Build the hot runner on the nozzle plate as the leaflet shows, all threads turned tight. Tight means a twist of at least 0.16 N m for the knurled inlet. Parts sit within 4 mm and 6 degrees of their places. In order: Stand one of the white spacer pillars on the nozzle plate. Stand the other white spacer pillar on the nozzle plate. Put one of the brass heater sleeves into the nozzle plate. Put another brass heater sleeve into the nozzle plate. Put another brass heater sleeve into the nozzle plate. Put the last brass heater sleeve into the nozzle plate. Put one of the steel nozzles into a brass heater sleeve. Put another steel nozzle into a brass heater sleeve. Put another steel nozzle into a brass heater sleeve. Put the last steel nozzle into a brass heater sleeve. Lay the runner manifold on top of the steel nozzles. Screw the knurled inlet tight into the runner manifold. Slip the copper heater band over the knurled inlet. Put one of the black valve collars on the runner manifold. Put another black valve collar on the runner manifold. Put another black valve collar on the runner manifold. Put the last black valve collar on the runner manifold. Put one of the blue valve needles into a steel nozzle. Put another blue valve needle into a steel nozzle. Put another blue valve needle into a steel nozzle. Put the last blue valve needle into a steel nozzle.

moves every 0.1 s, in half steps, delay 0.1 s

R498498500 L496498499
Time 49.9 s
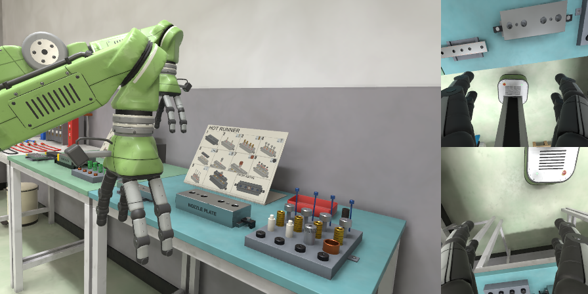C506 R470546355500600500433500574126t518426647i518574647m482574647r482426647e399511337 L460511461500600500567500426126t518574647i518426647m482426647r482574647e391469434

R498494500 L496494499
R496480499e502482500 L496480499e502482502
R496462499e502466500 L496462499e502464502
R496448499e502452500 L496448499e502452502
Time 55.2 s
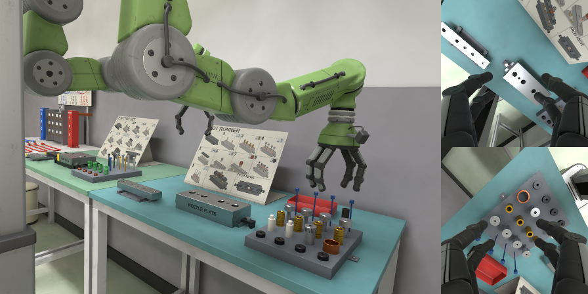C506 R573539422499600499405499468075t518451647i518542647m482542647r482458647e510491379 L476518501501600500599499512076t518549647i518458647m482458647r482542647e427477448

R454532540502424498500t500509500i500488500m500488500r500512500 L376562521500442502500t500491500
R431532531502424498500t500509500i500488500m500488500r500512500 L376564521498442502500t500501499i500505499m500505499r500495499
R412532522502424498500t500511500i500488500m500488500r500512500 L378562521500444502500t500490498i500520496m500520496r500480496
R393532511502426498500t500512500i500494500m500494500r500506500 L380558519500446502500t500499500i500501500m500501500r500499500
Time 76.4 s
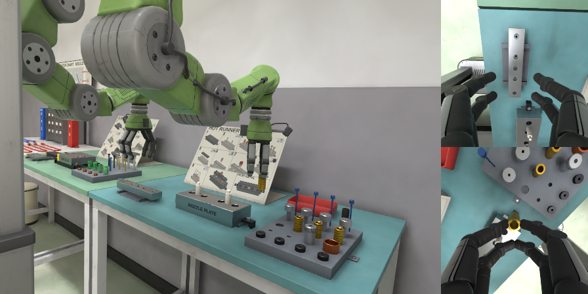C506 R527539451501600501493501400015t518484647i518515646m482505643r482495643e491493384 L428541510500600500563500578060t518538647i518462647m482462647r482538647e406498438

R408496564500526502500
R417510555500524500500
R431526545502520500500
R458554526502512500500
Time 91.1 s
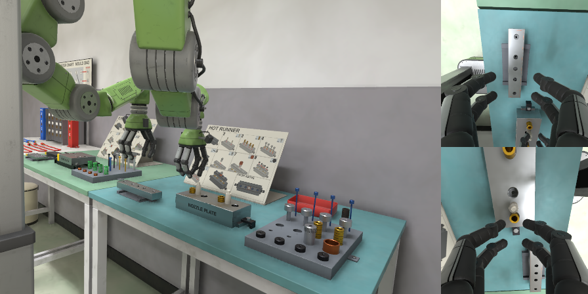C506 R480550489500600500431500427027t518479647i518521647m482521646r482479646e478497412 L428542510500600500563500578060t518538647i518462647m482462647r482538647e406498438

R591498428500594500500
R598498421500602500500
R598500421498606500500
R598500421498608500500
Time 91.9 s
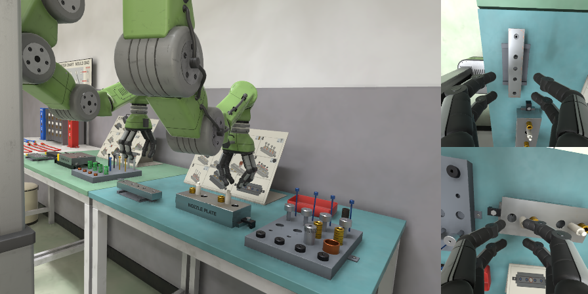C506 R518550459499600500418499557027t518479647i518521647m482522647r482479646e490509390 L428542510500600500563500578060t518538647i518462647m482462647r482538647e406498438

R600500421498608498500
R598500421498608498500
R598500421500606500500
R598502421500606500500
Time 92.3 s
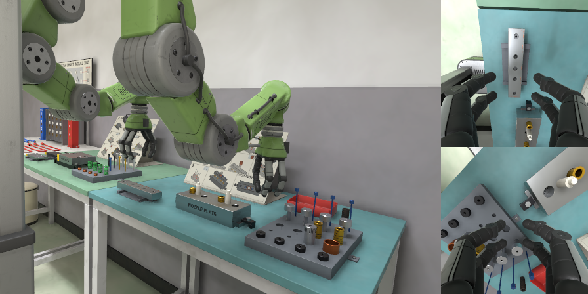C506 R540550442500600500484500599027t518479647i518521647m482522647r482479646e496511383 L428541510500600500563500578060t518538647i518462647m482462647r482538647e406498438

R598508421498606498500
R598516421498606498500
R596524423498604498500
R593526426500602498500
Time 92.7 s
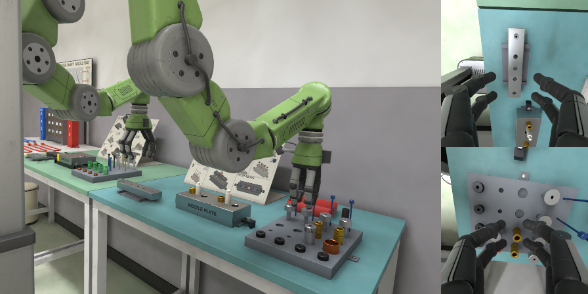C506 R561552426499600500558500581027t518479647i518521647m482522647r482479646e504513379 L428541510500600500563500578060t518538647i518462647m482462647r482538647e406498438

R577524438500584498500
R555516455500560498500
R530508474500534498500
hold
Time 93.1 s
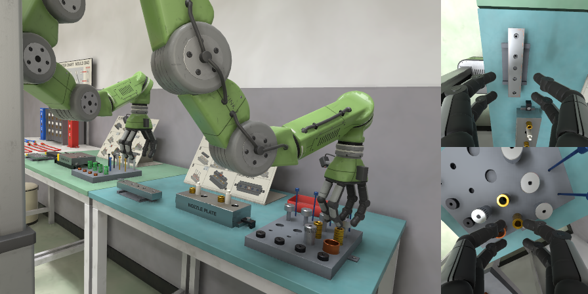C506 R578557413499600500595500532027t518479647i518521647m482522647r482479646e512513377 L429541510500600500563500578060t518538647i518462647m482462647r482538647e406498438

hold
R496498501498500500500
hold
hold
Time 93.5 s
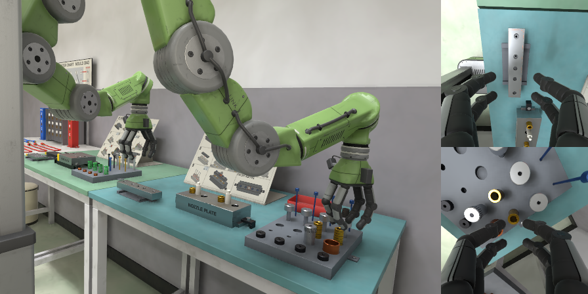C506 R579558412500600500597500526027t518479647i518521647m482522647r482479646e513513376 L428541510500600500563500578060t518538647i518462647m482462647r482538647e406498438

R498504498
R498510498
R496520497
R496526499t500504500i500496500m500497500r500502500
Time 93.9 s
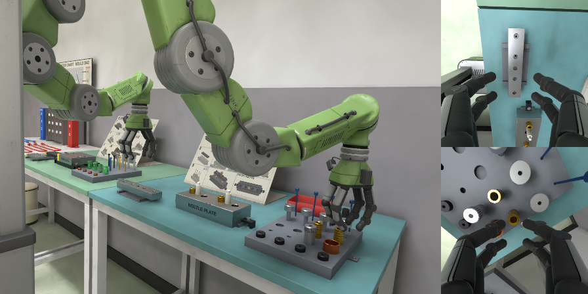C506 R579559412500600500597500526027t518479647i518521647m482522647r482479646e512513376 L428541510500600500563500578060t518538647i518462647m482462647r482538647e406498438

R498522500t500506500i500494500m500494500r500508500
R498514500t500506500i500494500r500510501
Rt500501500i500494500m500494500r500505500
R498502498t500502499i500498499m500497499
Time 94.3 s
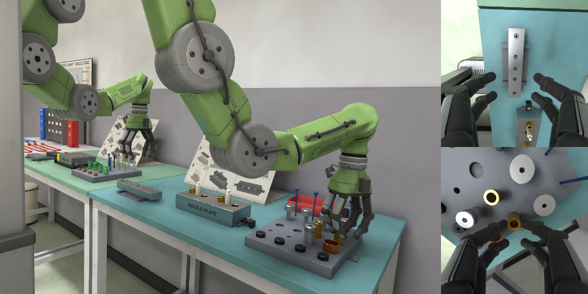C506 R579564412500600500597500526019t518483647i518518647m482517647r482484647e512514376 L428541510500600500563500578060t518538647i518462647m482462647r482538647e406498438

Rt500510496i500487494m500489495r500510495
Rt500518492i500477489m500480490r500520490
Rt500523490i500470485m500475487r500526486
Rm500482490r500519490
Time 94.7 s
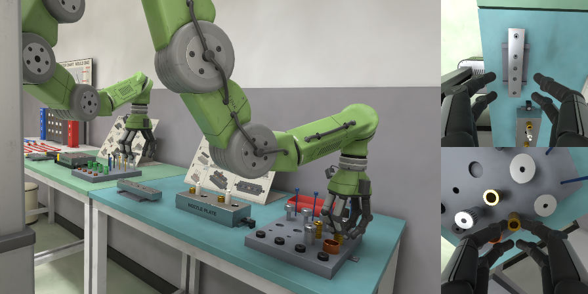C506 R579564412500600500597500526016t518484647i518516646m482507643r482494643e512514376 L428541510500600500563500578060t518538647i518462647m482462647r482538647e406498438

Rt500521490i500470485
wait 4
R498498500
hold
R496498499
hold
R498498500
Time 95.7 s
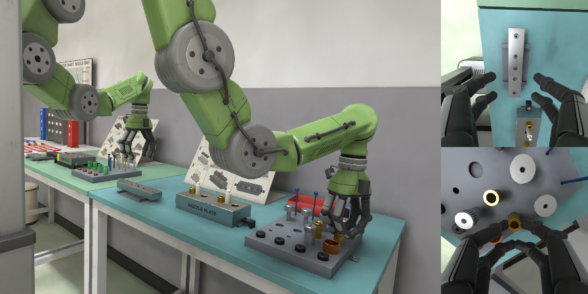C506 R578564412500600500597500526015t518485646i518516646m482506642r482495643e511514376 L428541510500600500563500578060t518538647i518462647m482462647r482538647e406498438

R500496500
R498480500
R496460499
R487434506502496500500
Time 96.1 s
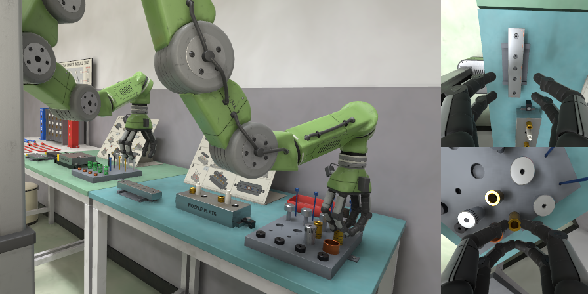C506 R578561412500600500597500526015t518485646i518516646m482506642r482495643e512514376 L428541510500600500563500578060t518538647i518462647m482462647r482538647e406498438

R473416518500490500500
R451422535500484500500
R430440551500478500500
R417466561500472500500
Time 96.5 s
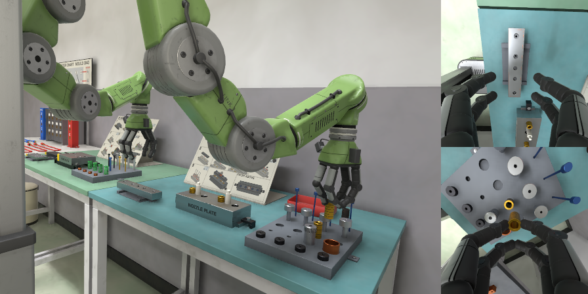C506 R571546417501600500594499534015t518485646i518516646m482506642r482495643e511511378 L428541510500600500563500578060t518538647i518462647m482462647r482538647e406498438

R412488564500470502500
R412500562500470502500
R414502563500472502500
R414508563500472502500
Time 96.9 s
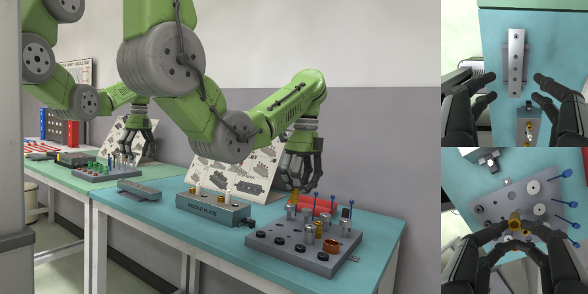C506 R553544431501600500584500554015t518485646i518516646m482506642r482495643e502509381 L428541510500600500563500578060t518538647i518462647m482462647r482538647e406498438

R416514563502472502500
R415524561502470500500
R417532561502470500500
R419534559502472500500
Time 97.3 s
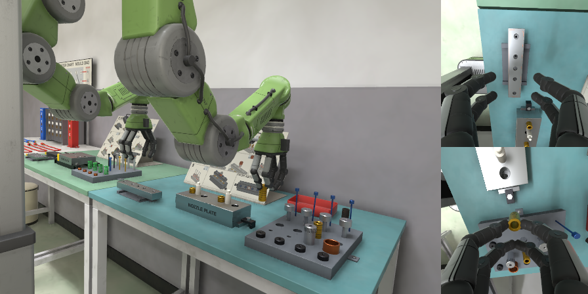C506 R535548445501600500571500571015t518485646i518516646m482506642r482495643e495512384 L428541510500600500563500578060t518538647i518462647m482462647r482538647e406498438

R425528556502476502500
R442520540502482502500
R464512525502488500500
R484504510502494500500
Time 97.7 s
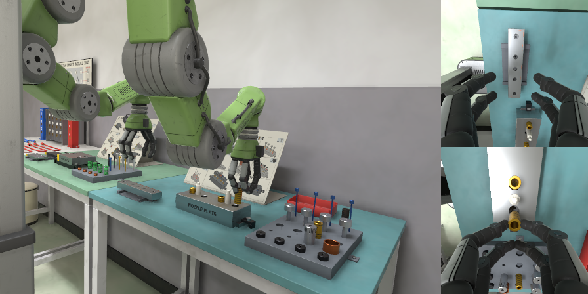C506 R521554455500600500559500581015t518485646i518516646m482506642r482495643e491514388 L428542510500600500563500578060t518538647i518462647m482462647r482538647e406498438

R496498499
hold
Re499468496
R500498498
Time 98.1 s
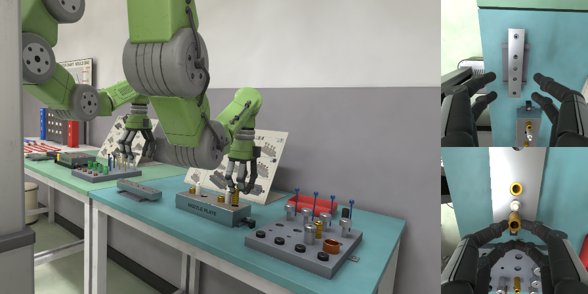C506 R520554456500600500557500582015t518485646i518516646m482506642r482495643e490514388 L428542510500600500563500578060t518538647i518462647m482462647r482538647e406498438

hold
R500500498
R500504498
R500508498
R500510498
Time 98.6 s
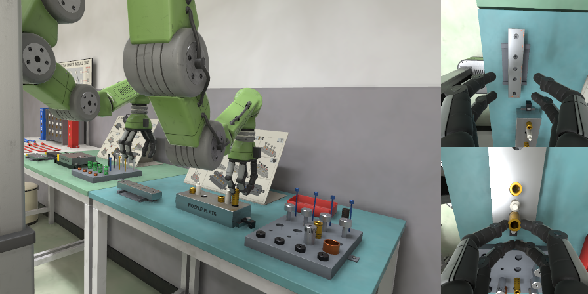C506 R520555456500600500557500582015t518485646i518516646m482506642r482495643e490515388 L428542510500600500563500578060t518538647i518462647m482462647r482538647e406498438

R498510498
R498508498
R500508498
R498510498
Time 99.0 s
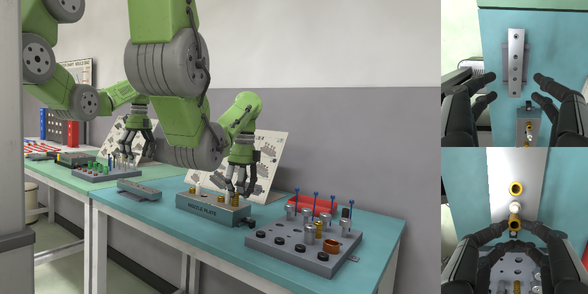C506 R520558456500600500557500582015t518485646i518516646m482506642r482495643e490515388 L428542510500600500563500578060t518538647i518462647m482462647r482538647e406498438

R501510496
R500508498
R500508498
R498510498
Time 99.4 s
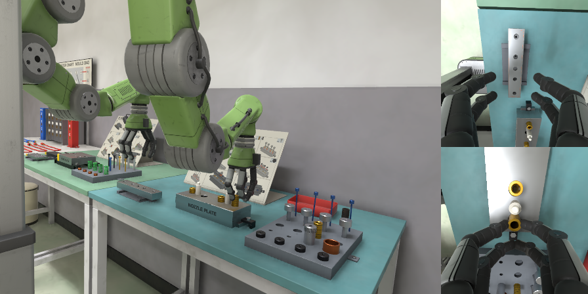C506 R520560456500600500557500582015t518485646i518516646m482506642r482495643e490516387 L428542510500600500563500578060t518538647i518462647m482462647r482538647e406498438

R498510498
R500508498
R500508498
R500508498
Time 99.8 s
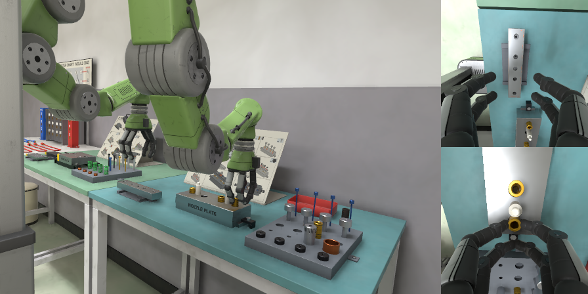C506 R520562456500600500557500582015t518485646i518516646m482506642r482495643e490516387 L428542510500600500563500578060t518538647i518462647m482462647r482538647e406498438

R498506498
hold
hold
Rt500515493i500476489m500486493r500514492
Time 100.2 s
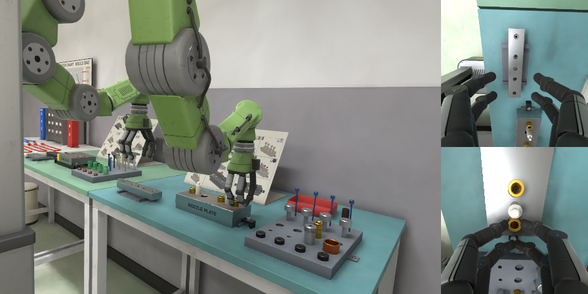C506 R520564456500600500557500582015t518485646i518516646m482506642r482495643e490517387 L428542510500600500563500578060t518538647i518462647m482462647r482538647e406498438

Rt500505498i500491497m500495498r500505498
Rt500499500i500501500m500501500r500499500
Rt500499500m500501500r500499500
Rt500499500i500502500m500501500r500499500
Rt500498500i500502500m500502500r500498500
